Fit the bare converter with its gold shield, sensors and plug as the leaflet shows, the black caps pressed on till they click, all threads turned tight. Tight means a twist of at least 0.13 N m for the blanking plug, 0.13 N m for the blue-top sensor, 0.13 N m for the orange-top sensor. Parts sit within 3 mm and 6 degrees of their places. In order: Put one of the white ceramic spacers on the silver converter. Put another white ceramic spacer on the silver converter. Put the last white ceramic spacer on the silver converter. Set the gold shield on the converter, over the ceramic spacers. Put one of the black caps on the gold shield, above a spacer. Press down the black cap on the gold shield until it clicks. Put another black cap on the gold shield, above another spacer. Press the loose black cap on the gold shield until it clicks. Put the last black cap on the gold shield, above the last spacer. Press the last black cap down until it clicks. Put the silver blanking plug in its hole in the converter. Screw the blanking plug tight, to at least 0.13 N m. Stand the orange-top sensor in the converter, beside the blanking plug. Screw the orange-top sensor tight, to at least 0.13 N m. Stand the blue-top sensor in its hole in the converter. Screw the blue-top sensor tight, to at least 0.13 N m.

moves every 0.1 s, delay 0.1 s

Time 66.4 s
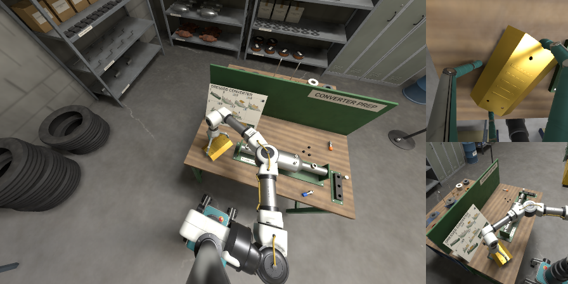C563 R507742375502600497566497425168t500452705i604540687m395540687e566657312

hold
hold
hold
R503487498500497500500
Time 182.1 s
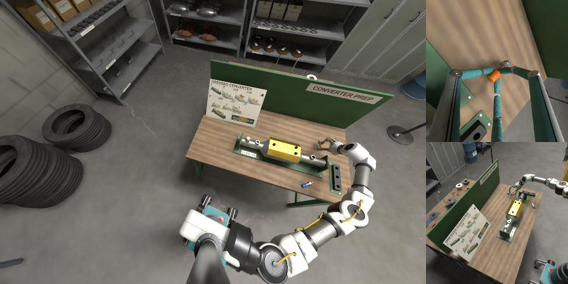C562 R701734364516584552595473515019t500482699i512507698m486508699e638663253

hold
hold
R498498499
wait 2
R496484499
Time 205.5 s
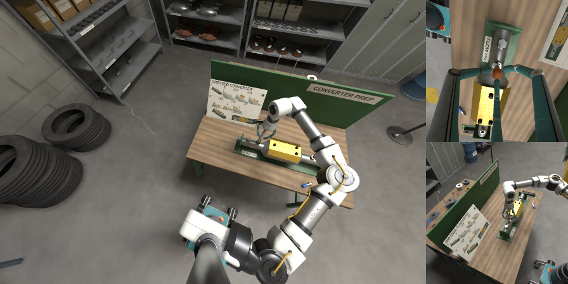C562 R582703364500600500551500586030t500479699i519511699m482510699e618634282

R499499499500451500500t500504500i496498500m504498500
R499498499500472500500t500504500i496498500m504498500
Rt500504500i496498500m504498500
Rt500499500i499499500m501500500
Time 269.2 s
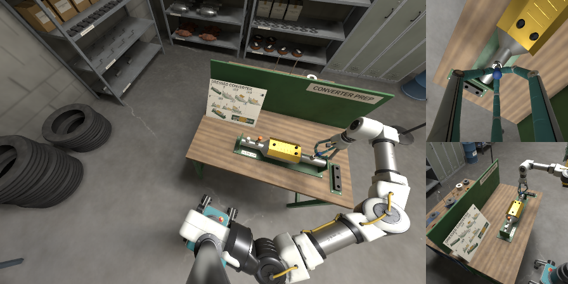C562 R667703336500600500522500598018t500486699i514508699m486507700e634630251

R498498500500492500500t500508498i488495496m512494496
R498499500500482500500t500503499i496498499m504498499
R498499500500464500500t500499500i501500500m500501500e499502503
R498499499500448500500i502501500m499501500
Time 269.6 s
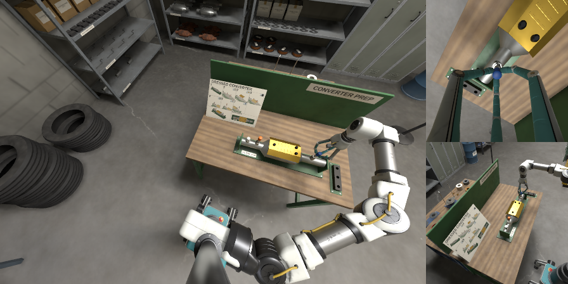C562 R667703336500600500515500599018t500485700i513508700m485506700e635630251

R498503499500436500500t500499500i502501500m499502500
R499508499500431500500t500499500i502501500m499502500
R499512499500430500500t500495500i505503500m496503500
R499512499500429500500t500494500
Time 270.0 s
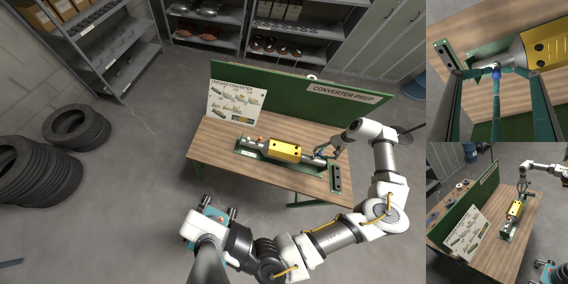C562 R667704336500600500452500588023t500482700i516509700m483508700e635631251

R498512499500429500500t500496500
R498511499500428500500
R498512499500429500500m500501500e501510504
R499512499500429500500e501509503
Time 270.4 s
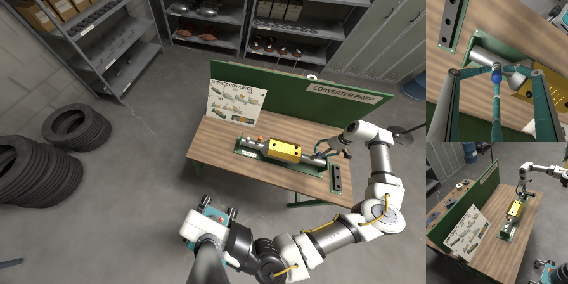C562 R667709336500600500404500527033t500477700i520512700m480511700e636634251

R499512499500429500500
R499512499500428500500t500503500i497498500m504498500
R499508499500428500500t500506500i495497500m506497500
R498503499500432500500t500506500m506497499
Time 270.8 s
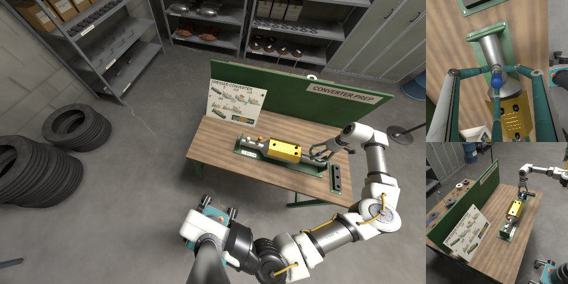C562 R667714336500600500414500449032t500478700i519511700m481511700e637637252

R498500499500451500500t500506500i495497500m506497499
Rt500501500i495497500m501499500
R498499499501489500500i495497500
Rt500508498i493495497m509495497
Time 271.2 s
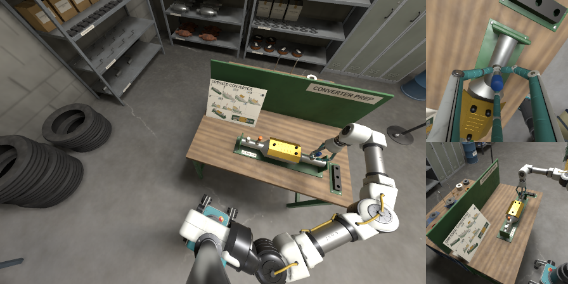C562 R667715336500600500458500409020t500483700i514508700m486508700e637639251

Rt500514496i487492494m516491494
Rt500515495i485491493m518491493
R498498500500512500500
R498498499500533500500m516490493
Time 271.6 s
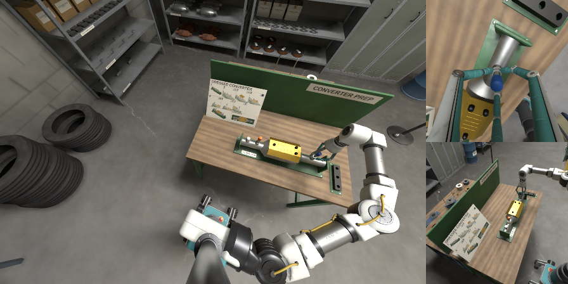C562 R667715336500600500461500408017t500485700i513508699m487508700e637639251

R498498499500553500500
R498498499500564499500
R498498499500568500500
R498498499500570500500
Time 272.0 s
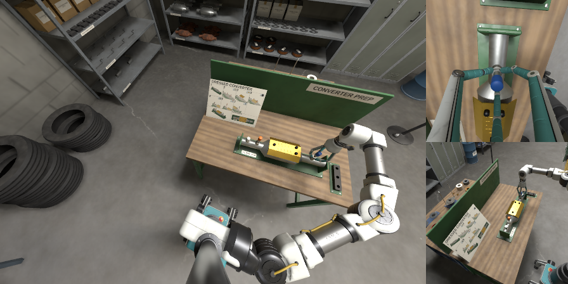C562 R667715336500600501423500436017t500485699i513508699m488508699e637639251

R498498499500571500500
R498498499500571500500
R498498499500563500500
R497498500500550500500
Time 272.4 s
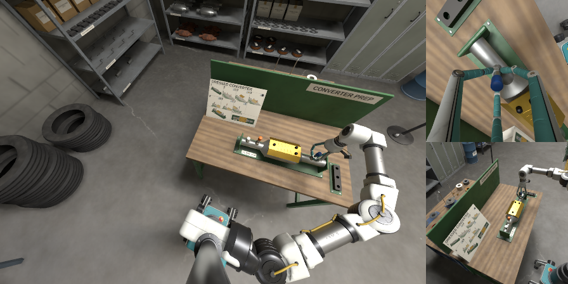C562 R667715336500600501400500510017t500485699i513508699m488508699e637638251

R497498500500537500500
R497497500500530500500
R497497500500527500500t500514495i484491493m516489493
R497497500500526500500t500516494i481490492m518487492
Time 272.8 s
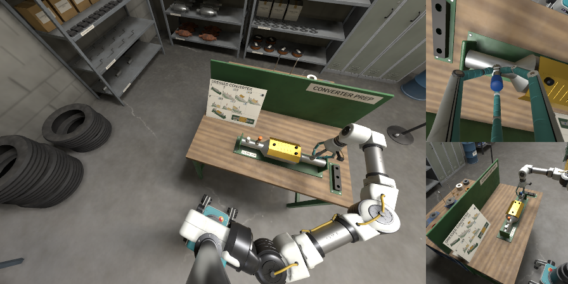C562 R667715336500600500417500556017t500485699i513507699m488508699e637638251

R497497500500525500500t500518494i479489491m520486491
R497497500500525500500t500519493i477489490m521485490
R497498500500525500500i476490490m520484490
R497498500500526500500i475492490m518483490
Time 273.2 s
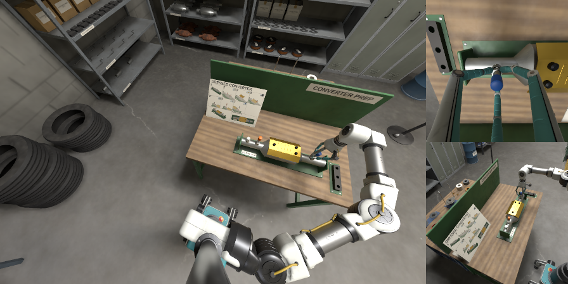C562 R667715336500600500437500577017t500484699i514505699m489509699e637638251

R497498500500526500500
R497497500500526500500
R497497500500526500500i474494490m516482491
R497497500500526500500
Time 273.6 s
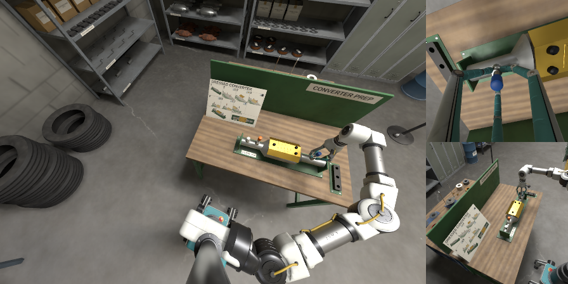C562 R667715337500600500461500592017t500484699i515504699m490509699e636638251

R497497500500521500500i472495490m515480491
R496497500500514500500
Ri470498489m513478491
hold
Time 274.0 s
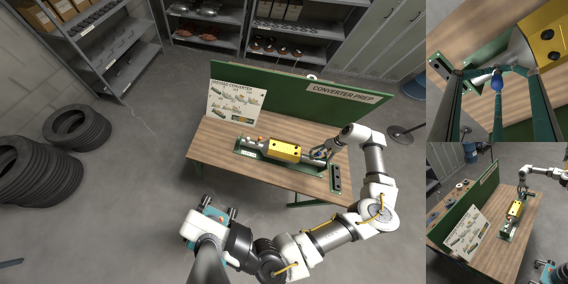C562 R667715337500600500484500599018t500484699i517503699m491510699e636638252

Ri469500489m512475491
hold
Rt500514495i479494493m512487494
Rt500505498i492500498m503494498
Rt500499500i501500500m500501500
Rt500499500i501501500m498501500
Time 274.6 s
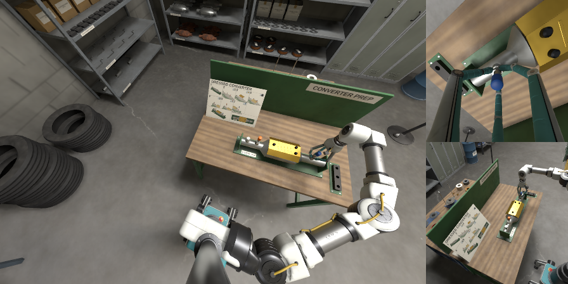C562 R667715337500600500487500599019t500483699i517503700m491510699e636638252

Rt500499500i502501500m498501500
Rt500500499i503502500m498501500
R499499499t500497499i504504500m494502500
Rt500495499i503505500m492501500
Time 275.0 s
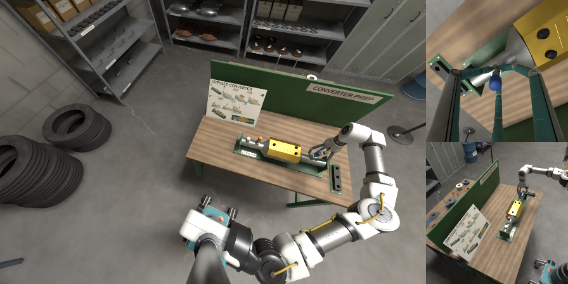C562 R667715337500600500487500599026t500479700i520505700m488512699e637638252

Ri501505500m493500500
Rt500499501
Ri499502500
Rm499499500
hold
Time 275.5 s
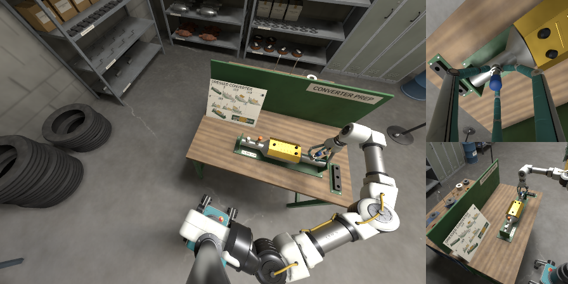C562 R667715337500600500487500599035t500476700i521511700m480512699e637638252

hold
hold
hold
R499500499
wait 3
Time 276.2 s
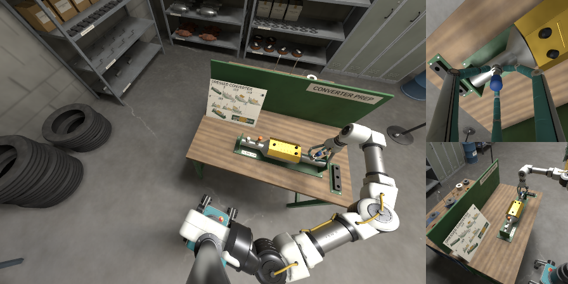C562 R667715336500600500487500599035t500476700i521511700m480512699e637638252

hold
R498484499
R498469500
R498453500
R498446499t500498500i502502500m497501501
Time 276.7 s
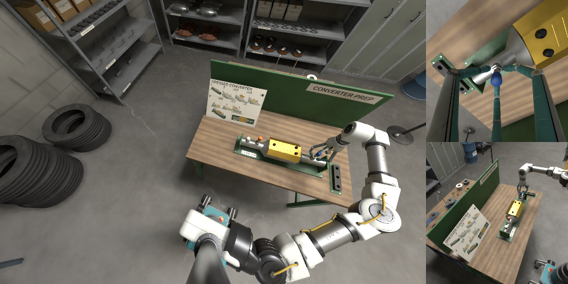C562 R667710337500600500487500599035t500476700i521511700m480512699e636637252

R498442499t500492500i507505500m493504501
R498442499t500487500i511507500m489507500
R497450500t500485500i514508500m486508500
R498460499t500484500i514508500m485509500
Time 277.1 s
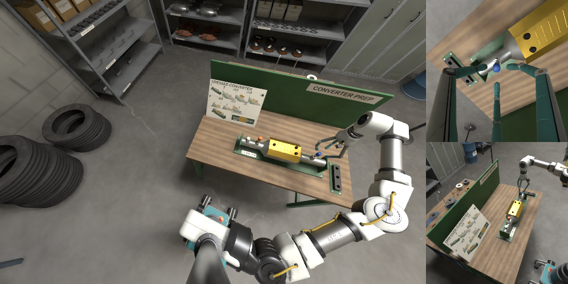C562 R668692337500600500487500599057t500464700i530517700m470517700e634630253

R498473499t500487500i512507500m488507500
R498482499
hold
R498494499
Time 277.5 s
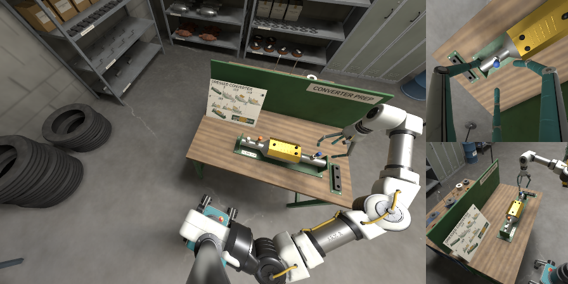C562 R667683337500600500487500599088t500449700i544525700m456525700e632626255

hold
hold
hold
hold
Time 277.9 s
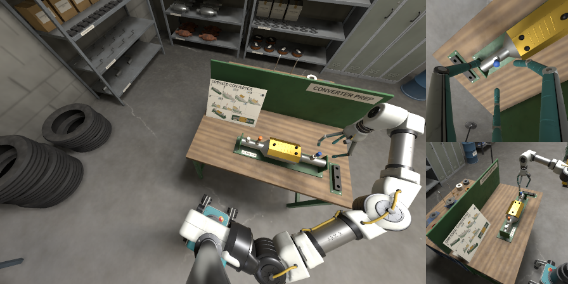C562 R667683336500600500487500599089t500449700i544526700m456525700e632625255

hold
hold
hold
hold
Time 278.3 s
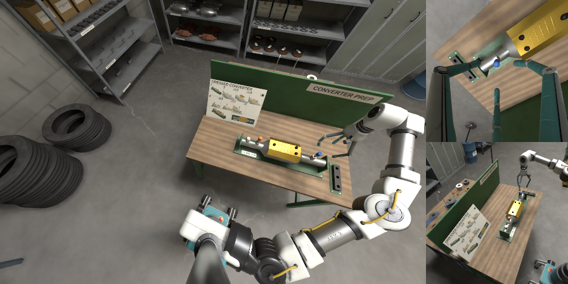C562 R667683336500600500487500599089t500449700i544526700m456525700e632625255

hold
hold
hold
hold
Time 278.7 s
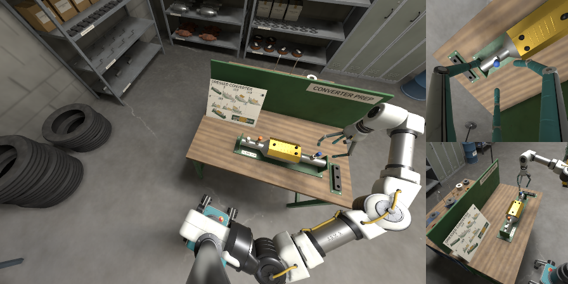C562 R667683336500600500487500599089t500449700i544526700m456525700e632625255

done
